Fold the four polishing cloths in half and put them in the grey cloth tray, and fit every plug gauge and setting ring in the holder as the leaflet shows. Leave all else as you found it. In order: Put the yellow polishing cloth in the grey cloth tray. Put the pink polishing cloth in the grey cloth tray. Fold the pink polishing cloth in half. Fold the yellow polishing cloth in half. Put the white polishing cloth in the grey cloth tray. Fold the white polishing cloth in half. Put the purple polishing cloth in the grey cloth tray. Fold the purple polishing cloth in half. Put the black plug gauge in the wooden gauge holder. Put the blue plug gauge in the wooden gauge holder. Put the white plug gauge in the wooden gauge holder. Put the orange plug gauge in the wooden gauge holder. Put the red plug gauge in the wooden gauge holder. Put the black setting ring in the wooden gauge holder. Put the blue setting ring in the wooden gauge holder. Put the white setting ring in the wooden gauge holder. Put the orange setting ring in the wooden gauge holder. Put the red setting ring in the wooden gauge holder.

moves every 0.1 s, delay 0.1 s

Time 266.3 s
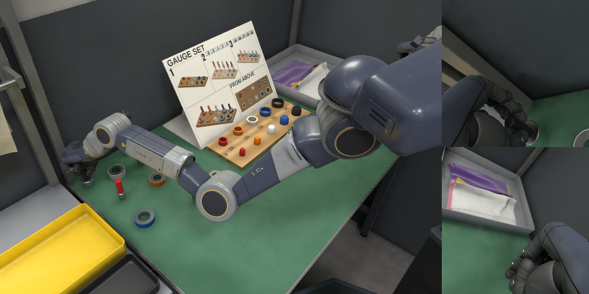C541 R643646507497600509468491594000t521544580i517548624m506543574r490540566l478539560e631661447 L406680429487599504594514470008t515465624i524442625m506441625r490460562l479461556e502649378

Lr500500497l500500498
hold
Lr500499497l500499498
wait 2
Lr499499499l500499498
hold
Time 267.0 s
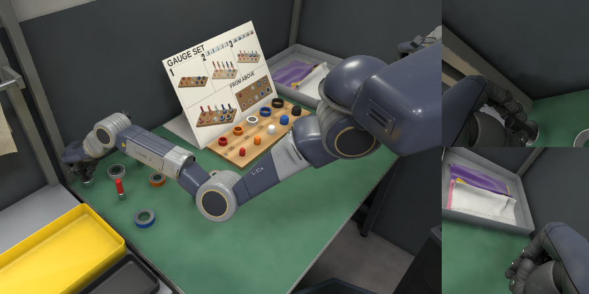C541 R643646507497600509468491594000t521544580i517548624m506543574r490540566l478539560e631661447 L406680429487599504594514470008t515465624i524442625m506441625r490459557l478459552e502649378

L501497499
Lr500499499
hold
hold
L502491499501500501500
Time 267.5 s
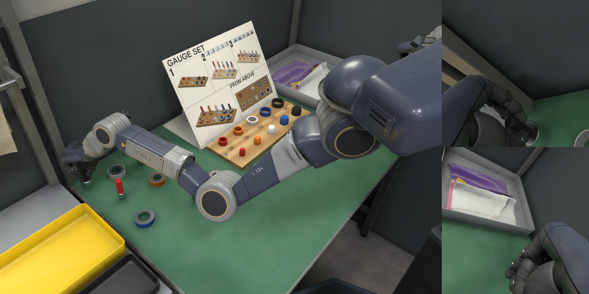C541 R643646507497600509468491594000t521544580i517548624m506543574r490540566l478539560e631661447 L405680429487599504594514470008t515465624i524442625m506441625r490458556l478459551e502649378

L502482499
L502473499
L503465499
L509460500500501500500
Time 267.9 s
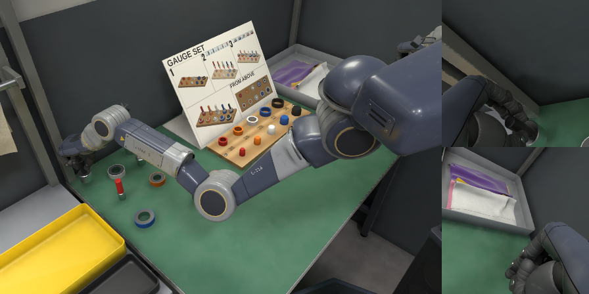C541 R643646507497600509468491594000t521544580i517548624m506543574r490540566l478539560e631661447 L406670429486599505594515470008t515465624i524442625m506441625r490458556l478459551e500647378

L518460501500503500500
L530471504500505500500
L541484507500507500500
L546492508500509499500e515516493
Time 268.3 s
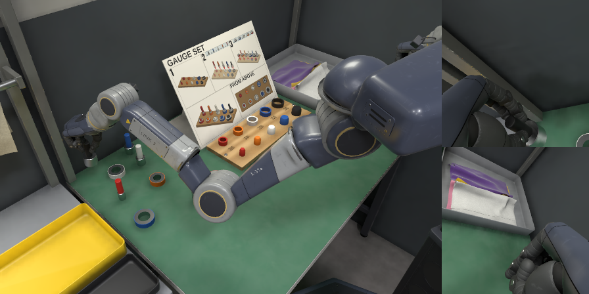C541 R643646507497600509468491594000t521544580i517548624m506543574r490540566l478539560e631661447 L418658431486599506592515464008t515465624i524442625m506441625r490458556l478459551e503650377

L547495508500509499500e516516493
L547497508500509500500e517516495
L547497509500509500500e517515497
L547497509500509499500e516513498
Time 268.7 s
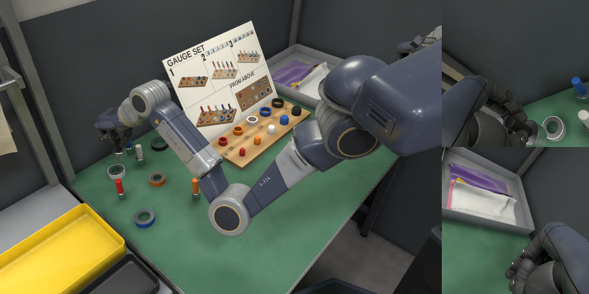C541 R643646507497600509468491594000t521544580i517548624m506543574r490540566l478539560e631661447 L435657434486599507587515453008t515465624i524442625m506441625r490458556l478459551e508655374

L547497509500509499500e516511499
L547497509500509499500e515511499
L547497509500509499500
L547497510500509499500
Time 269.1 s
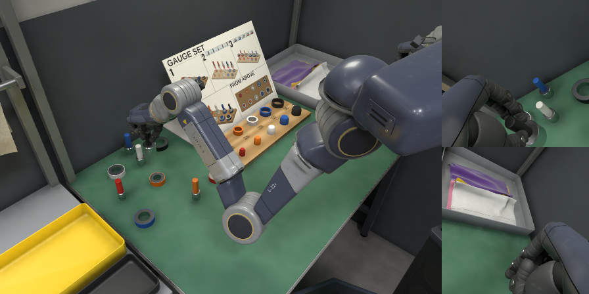C541 R643646507497600509468491594000t521544580i517548624m506543574r490540566l478539560e631661447 L457656439488599509579515441008t515465624i524442625m506441625r490458556l478459551e518662373

L546497512500509500500
L544498516500509500500
L542499521499508499500
L539500526500508499500
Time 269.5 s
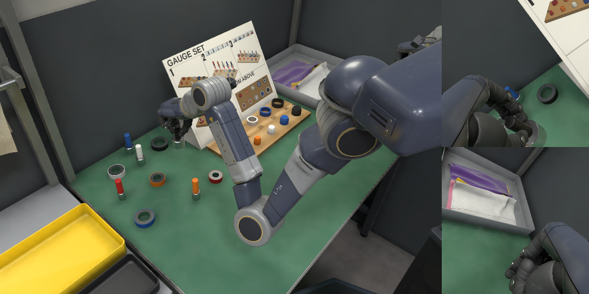C541 R643646507497600509468491594000t521544580i517548624m506543574r490540566l478539560e631661447 L476655446489599510571515431008t515465624i524442625m506441625r490458556l478459551e523665375

L536500530500508500500e498499509
L534500532500507500500e495496511
R501500499 L533500532500506500500e495496514
L533501532500506500500t501482493i498510496m500508497r500499500l500499500e495496516
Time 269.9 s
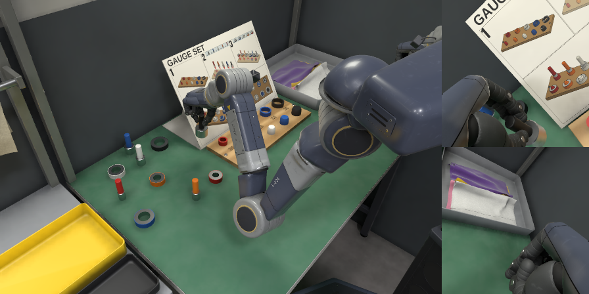C541 R643646507497600509468491594000t521544580i517548624m506543574r490540566l478539560e631661446 L491656460491599511563514424008t515465624i524442625m506441625r490458556l478459551e522664380

L533501532500507500500e494496517
L532501532501507500500e495495519
L533501532501506499500e495494520
L533501532500506500500
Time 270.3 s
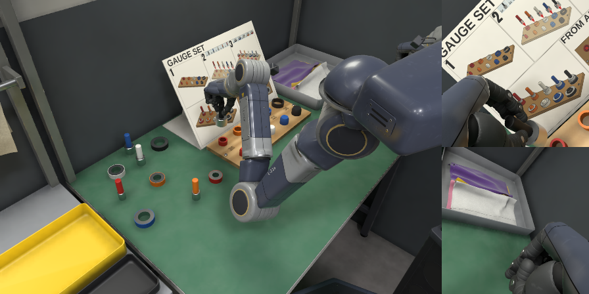C541 R643647507497600509468491594000t521544580i517548624m506543574r490540566l478539560e631661447 L503657473492599512557514419008t515464624i524443625m506441625r490457556l478458551e521663386

L532500532500507500500
L532500532501507500500
L533501532501507500500
L533501531501506500500
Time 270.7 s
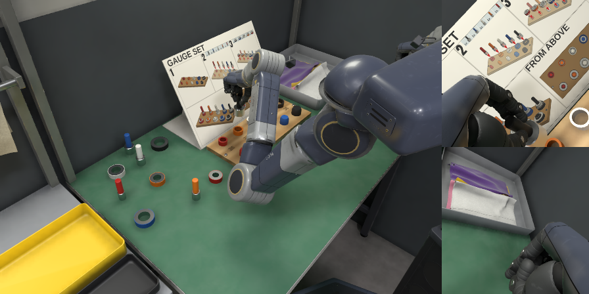C541 R643646508497600509468491594000t521544580i517548624m506543574r490540566l478539560e631661447 L519658489493599512547514413008t515464624i524443625m506441625r490457556l478458551e519658399

L532500531501506500500e499488526
L532500532500507500500
L532501532500507500500
L532501532501506500500
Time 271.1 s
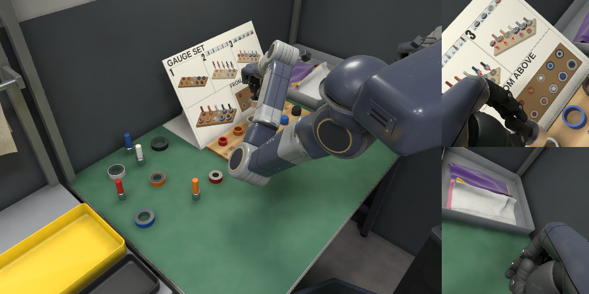C541 R644647508497600509468491594000t521544580i517548624m506543574r490540566l478539560e631661447 L533659504494599513538514409008t515464624i524443625m506441625r490457556l478458551e520653411

L532501531501506500500
L531504531501507500500
L529509531501507500500
L524514528501506500500e509490517
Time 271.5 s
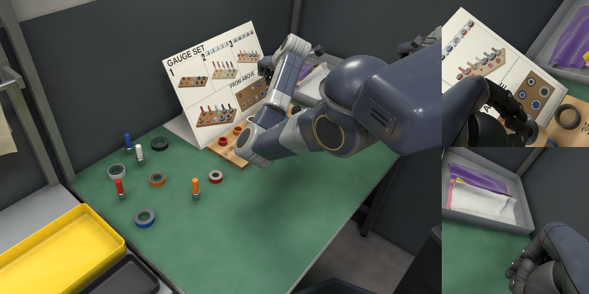C541 R644647508497600509468491594000t521544580i517548624m506543574r490540566l478539560e631661447 L547662518496599513529514405008t515464624i524443625m506441625r490457556l478458551e525648422

L518516523501505500500
L512513516501503499500
L508509510500502499500
L504504504
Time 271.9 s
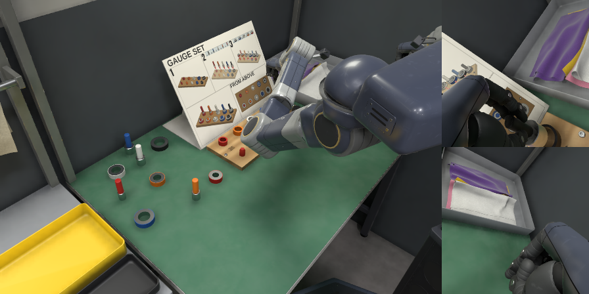C541 R644647508497600509468491594000t521544580i517548624m506543574r490540566l478539560e631661447 L553668526497599514524514404008t514464624i524443625m506441625r490457556l478458551e528646425

L501500500
L499499499501500500500
hold
hold
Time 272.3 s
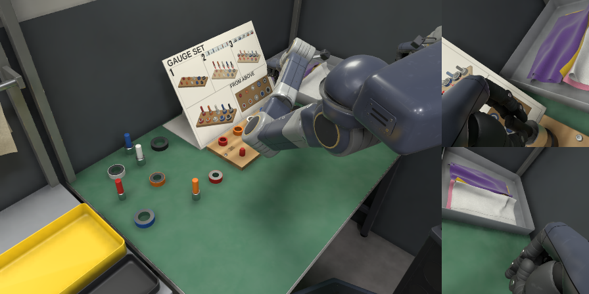C541 R644647507497600509468491594000t521544580i517548624m506543574r490540566l478539560e631661447 L554669527497599514524514404008t514464624i524443625m506441625r490457556l478458551e529646426

L500498498
hold
L500499498t503483494i497510496m500510496
L500501499500500501500
L500503499
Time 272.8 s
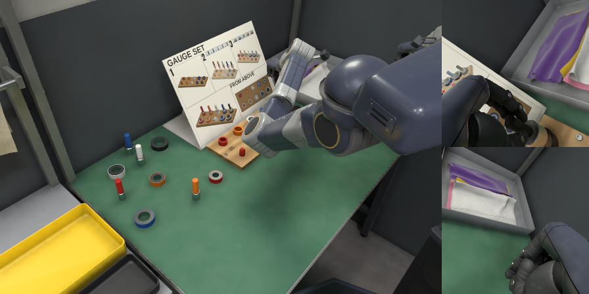C541 R644647508497600509468491594000t521544580i517548624m506543574r490540566l478539560e631661447 L553669527497599514523515404008t515465624i524443625m507441626r490457556l478458551e529646426

L500504498499500501500
L500504498499500501500
L500503498500500501500
L500502498500500501500
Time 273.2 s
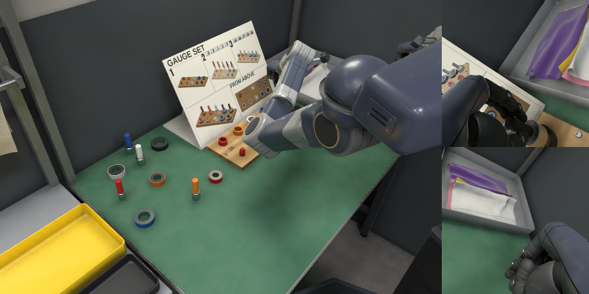C541 R644647508497600509468491594000t521544580i517548624m506543574r490540566l478539560e631661447 L553671527495599513523514404008t515465624i524443625m507441626r490457556l478458551e529647426

hold
hold
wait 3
L499499498
hold
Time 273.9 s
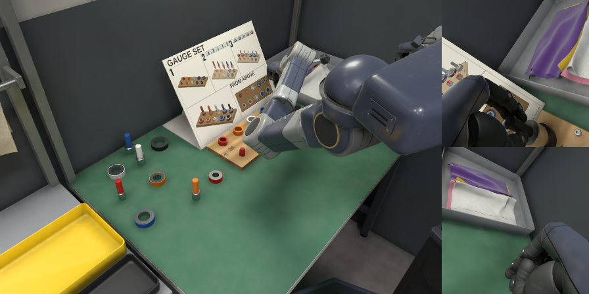C541 R644647508497600509468491594000t521544580i517548624m506543574r490540566l478539560e631661447 L553672526495599513523514404008t515465624i524443625m507441626r490457556l478458551e529647425

hold
hold
hold
L500499499
L500500500
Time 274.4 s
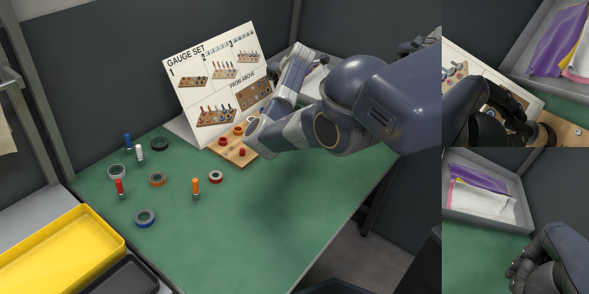C541 R644647508497600509468491594000t521544580i517548624m506543574r490540566l478539560e631661447 L553672526495599513523514404008t515465624i524443625m507441626r490457556l478458551e529647425

L500502499
L501502499
L500502498
L500502499
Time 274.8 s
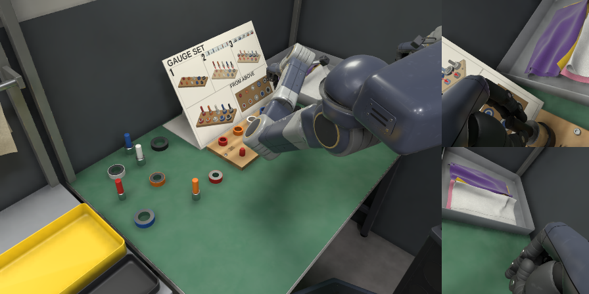C541 R644647508497600509468491594000t521544580i517548624m506543574r490540566l478539560e631661447 L553673527495599513523514404008t515465624i524443625m507441626r490457556l478458551e529647425

L500502499
L500502499
L500502499
L500501499
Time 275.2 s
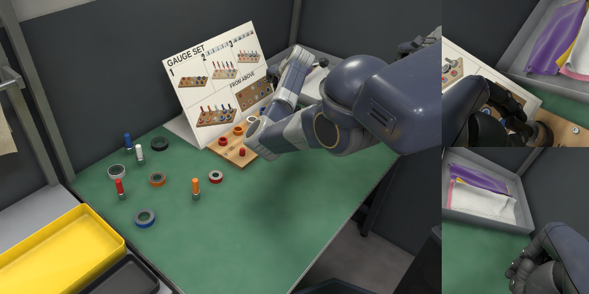C541 R644647508497600509468491594000t521544580i517548624m506543574r490540566l478539560e631661447 L553675527495599513523514404008t515465624i524443625m507441626r490457556l478458551e530648425

L500501498
L500502498
L500502499
L500502499
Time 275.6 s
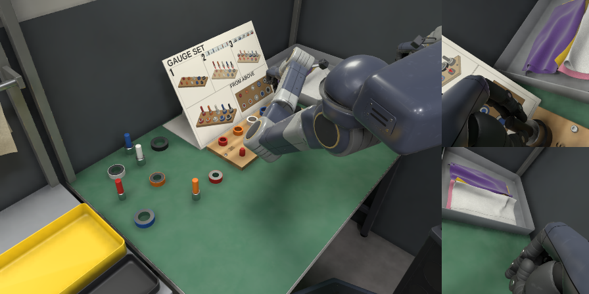C541 R644647508497600509468491594000t521544580i517548624m506543574r490540566l478539560e631661447 L553676527495599513523514404008t515465624i524443625m507441626r490457556l478458551e530648424

L500502498
L500503498
L500499499
hold
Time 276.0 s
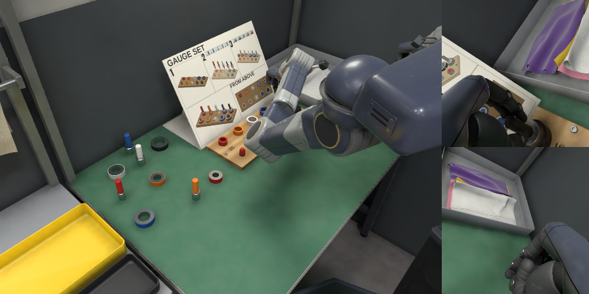C541 R644647507497600509468491594000t521544580i517548624m506543574r490540566l478539560e631661447 L553676527495599513523514404008t515465624i524443625m507441626r490457556l478458551e530648424

hold
Lt501483494i498510496m499510495
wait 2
Lt501480493i497511496m499511495
L500501498t503471487i496515494m499515492
L500504498t503470486i496516493
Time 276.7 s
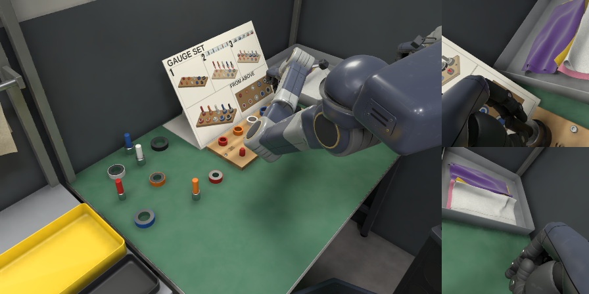C541 R644647508497600509468491594000t521544580i517548624m506543574r490540566l478539560e631661447 L553676527495599513523514404008t515465624i524443625m506442625r490457556l478458551e530648424

L499505498m499516491
L499506498
L499507499
hold
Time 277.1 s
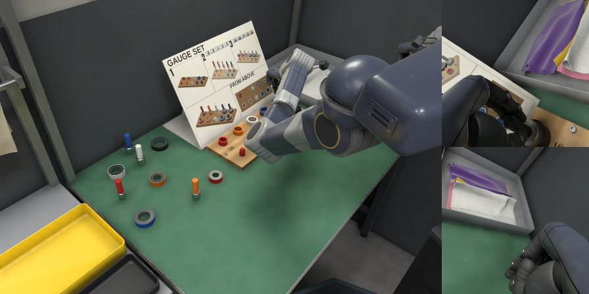C541 R644646507497600509468491594000t521544580i517548624m506543574r490540566l478539560e631661447 L553677527495599514523515404006t514463623i522442625m504442625r490457556l478458551e530649424

L498507499
hold
hold
L498508498
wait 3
L499502499500500500500
L498504499499500500500
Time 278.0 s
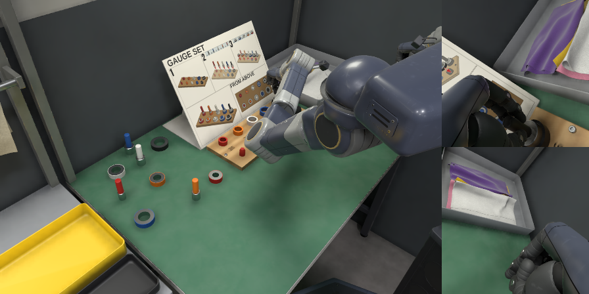C541 R644647507497600509468491594000t521544580i517548624m506543574r490540566l478539560e631661447 L554677527495599514523515404006t514463623i522443625m503442625r490457556l478458551e530649424

hold
L498503498
L498502498t503472487
L498501499
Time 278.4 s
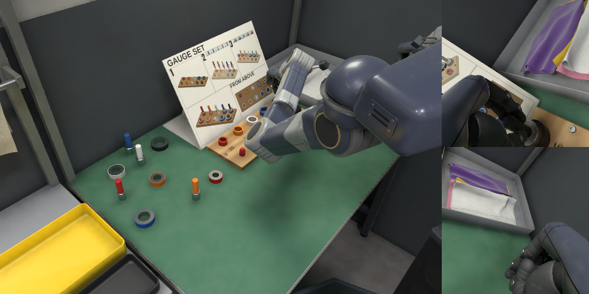C541 R644647508497600509468491594000t521544580i517548624m506543574r490540566l478539560e631661447 L554677527495599513523514404006t514464623i522443625m503442625r490457556l478458551e530649424

L498500499
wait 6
L498499499
L498498499
L498497499
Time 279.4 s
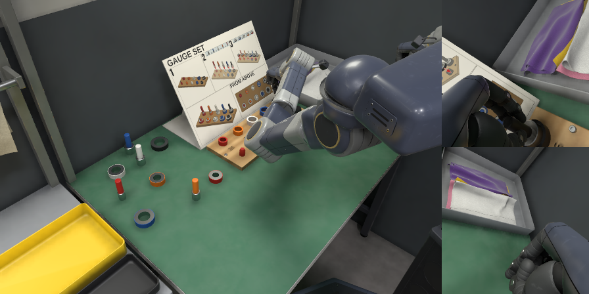C541 R644646508497600509468491594000t521544580i517548624m506543574r490540566l478539560e631661447 L553676527495599513523514404007t514464623i522443625m503442625r490457556l478458551e530648424

L498496499
L498495499
L499495499
Lt502472487i498517492m502516491
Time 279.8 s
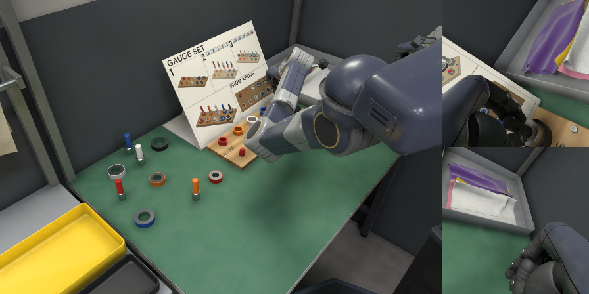C541 R644647508497600508468491594000t521544580i517548624m506543574r490540566l478539560e631661447 L553676527495599513523514404007t514464623i522443625m503442625r490457556l478458551e530648424

hold
hold
Li498516493m498515492
hold
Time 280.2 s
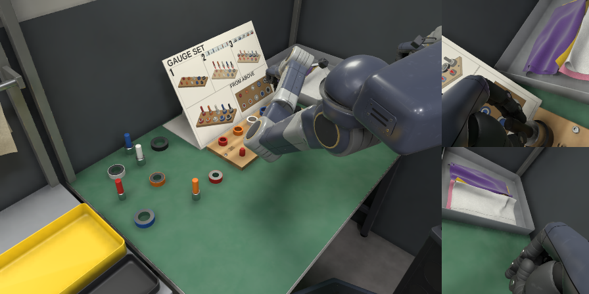C541 R644646508497600509468491594000t521544580i517548624m506543574r490540566l478539560e631661447 L553675527495599513523514404008t512465624i523444624m509441625r490457556l478458551e530648424

Lt505469486i497513494
hold
hold
L500500499t508474490i498510496m497514494
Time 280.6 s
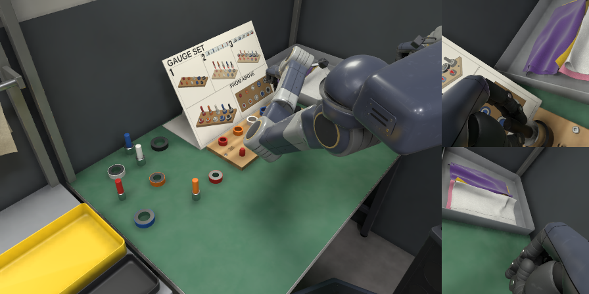C541 R644647508497600509468491594000t521544580i517548624m506543574r490540566l478539560e631661447 L553675527495599513523514404007t510465623i523445624m508441625r490457556l478458551e530648425

L500501499t508477491i499509496m497512494
L500502499t508479492i499508497
L501502499t507481493i499508497
Lt505482494i498508497m500511495
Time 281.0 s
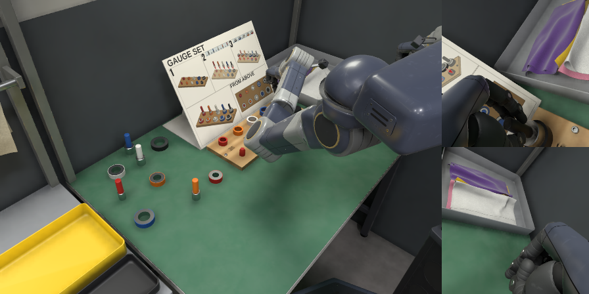C541 R644647508497600509468491594000t521544580i517548624m506543574r490540566l478539560e631661447 L553676527495599513523514404008t513465624i524444625m505441625r490457556l478458551e530648424

L500501499t504483495
Lt503484495m500509496
Li498508497
Lt503484495
hold
L500499499t503485495
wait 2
